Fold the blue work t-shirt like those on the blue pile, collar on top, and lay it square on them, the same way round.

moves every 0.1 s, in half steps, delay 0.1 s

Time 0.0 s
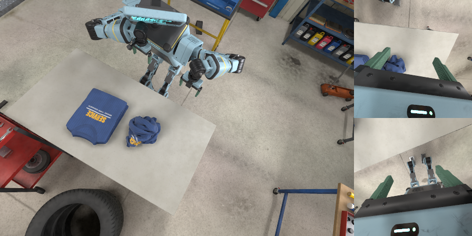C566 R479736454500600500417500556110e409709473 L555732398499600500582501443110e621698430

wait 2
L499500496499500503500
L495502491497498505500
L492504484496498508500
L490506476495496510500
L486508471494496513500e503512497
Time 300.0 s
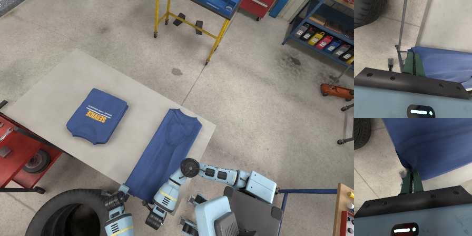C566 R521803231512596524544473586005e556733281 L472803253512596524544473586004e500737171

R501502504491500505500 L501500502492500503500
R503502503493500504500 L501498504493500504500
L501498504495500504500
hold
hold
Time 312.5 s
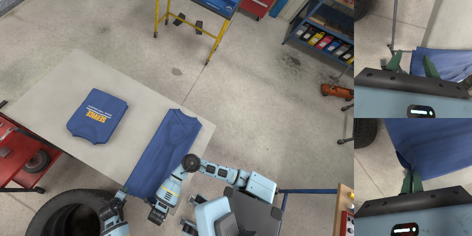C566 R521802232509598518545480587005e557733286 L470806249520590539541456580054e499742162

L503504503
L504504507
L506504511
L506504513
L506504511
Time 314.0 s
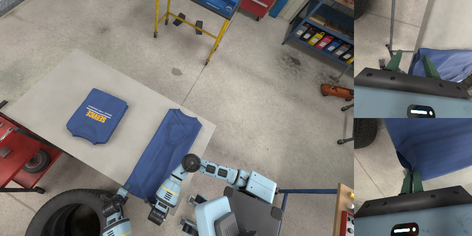C566 R522802232509598518545480587005e557733286 L472806253520590539541456580054e499743165

L497502497498500501500
L501502502498500501493
L502500506498500501500
L501502504496500501494
L504500505
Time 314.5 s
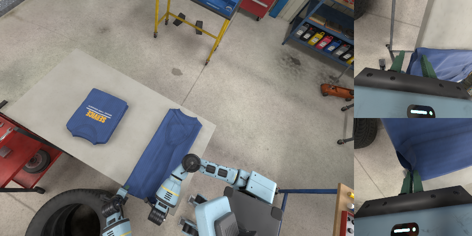C566 R522802232509598518545480587005e557733286 L472805253520590539541456580037e499742165

L504500505496500501493
L504500507
L502502506498500501493
L504500507
L504500505498500501500
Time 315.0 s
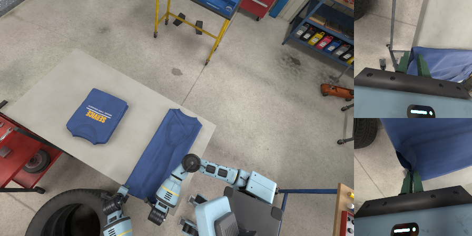C566 R522802232509598518545480587005e557733286 L473804255519591537541458581023e499741167

hold
hold
hold
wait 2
L501500502493500504497
L501500504485500507500
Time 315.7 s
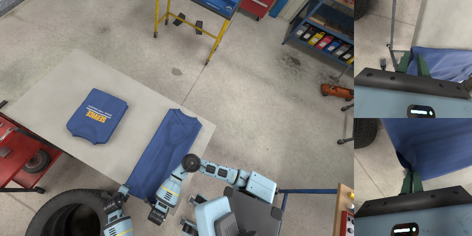C566 R521802232509598518545480587005e557733286 L474804255518592535542461582022e499740168

L501498504482500508500
L501498502482500508497
L501498502484500508500
L501500502484500508497
L501500502484500508492
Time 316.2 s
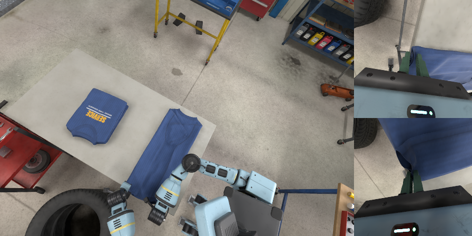C566 R521802232509598518545480587005e557733286 L474803256511597522544475586014e501737174

L501498502485500507497
L501500502491500505505
L501500502495500504500
L501500502496500501497
L501498504498500501494
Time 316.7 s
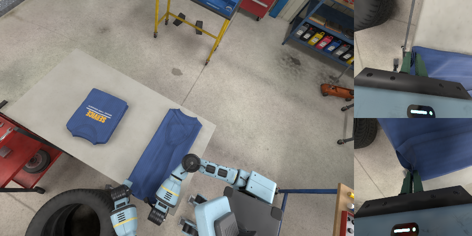C566 R521802232509598518545480587005e557733286 L474803256506599512545486588012e503735180

L502500506
L501500504498500501500
L503500503
hold
L501498502
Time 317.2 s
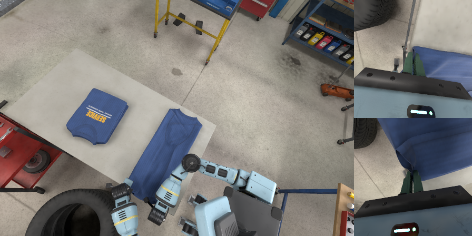C566 R521802232509598518545480587005e557733286 L475803257506599511545487588005e504735182

hold
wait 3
L500502500
Le499512498
L500502500498500501500e503522495
L499502498e501526497
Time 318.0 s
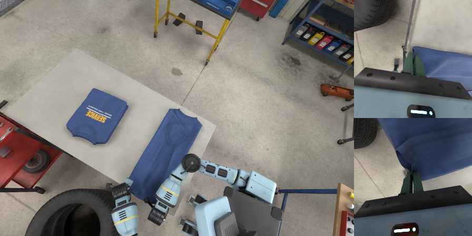C566 R521802232509598518545480587005e557733286 L475802257506599511545487588005e504735182

Le503524495
R502494506498500501500 L501494502
R507476515494500502500 L505474509498500501500
R512458523491500505500 L508454516497500503500
R513448527487500506500e522468554 L508448518495500504500
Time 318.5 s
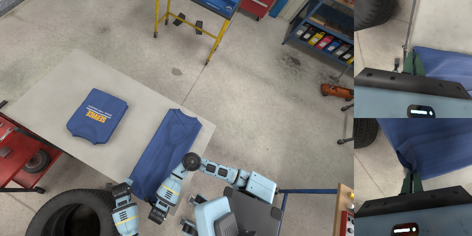C566 R522800233508598516545482588005e558732289 L475800258506599510545489589005e504739182

R514444529489500506500 L509444520494500502500
R515440531491500505500 L511438528497500503500
R516434535494500506500 L516434535497500505500
R518430536496500506500 L518430534496500506500
R518430536497500505500 L518430534496500506500
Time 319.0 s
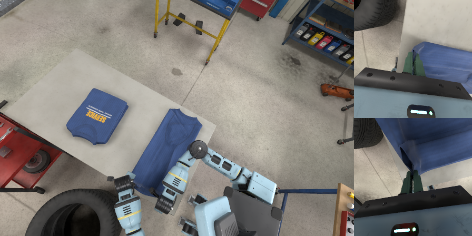C566 R526784241502600507545493589005e565723303 L478784264502600506545494589005e507730189

R516432535496500506500 L516430535497500505500
R516432535496500506500 L516432535497500505500
R518430536496500506500 L516430535497500505500
R515442531 L514442529497500503500
R508468516498500501500 L508468516
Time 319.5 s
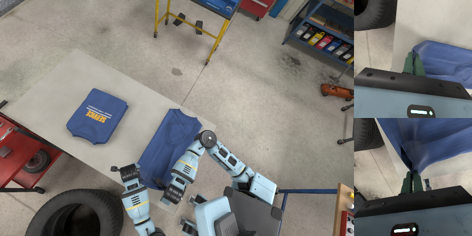C566 R531764252496600503546500589005e576713315 L483764274497600503545499589005e520718205

hold
hold
hold
hold
hold
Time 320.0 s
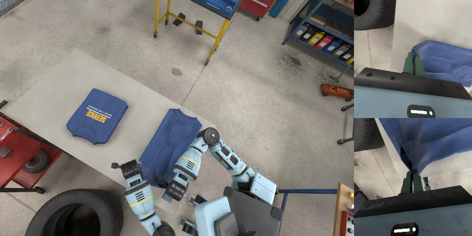C566 R532762253496600502545500589005e577713316 L483762276496600502545499589005e522717207

R501500502 L500500500
Re502494499 L500500500
hold
hold
hold
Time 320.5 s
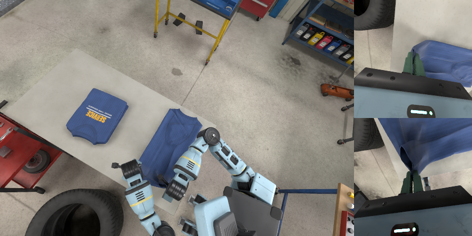C566 R532762253496600503546500589005e577713316 L483762276496600502545499589005e522718207

L500500500
R500502500
hold
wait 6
B500499500
B500497500
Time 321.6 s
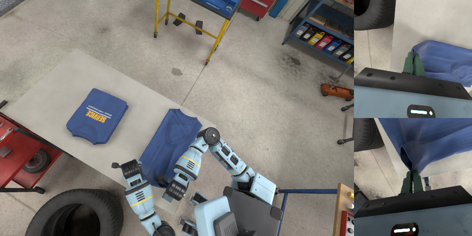C566 R532762253496600502546500589005e577712316 L483761276496600502545499589005e522718207

B500494500
B500490500
B500487500
B500483500
B501480500
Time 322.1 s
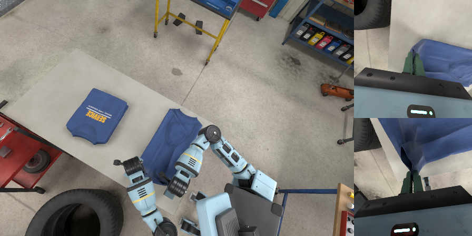C566 R534762257496600502546500589005e579712319 L485761280496600503545499589005e524718211

B501478500
B500475500
B500472499
B500470499
B501468500
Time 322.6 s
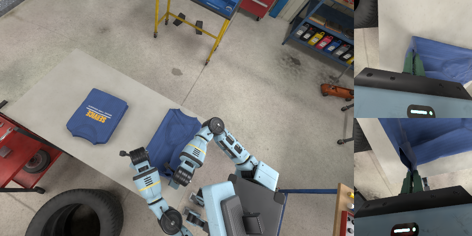C566 R540762269496600503546500589005e584712331 L491761292496600503546499589005e530718222

B501466500
R500500500 B501464500
B500462500
B500461500
B501461500
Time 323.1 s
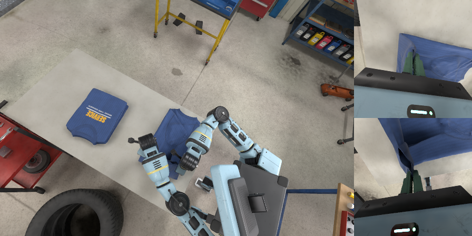C566 R548762286496600502546500589005e592712348 L500762309496600502546499589005e538718239

B501461500
B501461500
B501461499
B501461499
B500461500
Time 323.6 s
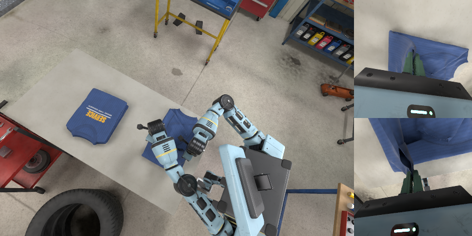C566 R558762306496600502546500589005e602712367 L509761329496600502546499589005e547718258

L500500500 B500462500
B500464500
B501466500
B501468500
B501470500
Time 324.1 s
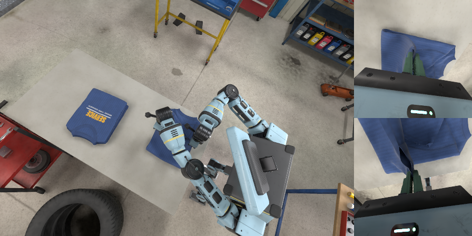C566 R566762323496600502546500589005e611712385 L518761346496600502546500589005e556718276

B500472500
B500475500
B500478499
B501481499
B501484500
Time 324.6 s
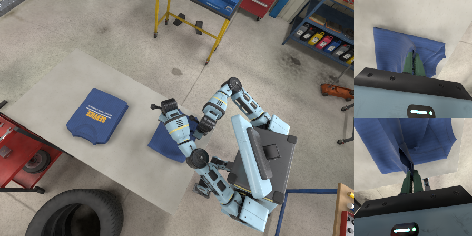C566 R573762336496600502546500589005e617712398 L524761359496600502546500589005e562717289

B500487500
B500490500
B500493500
hold
hold
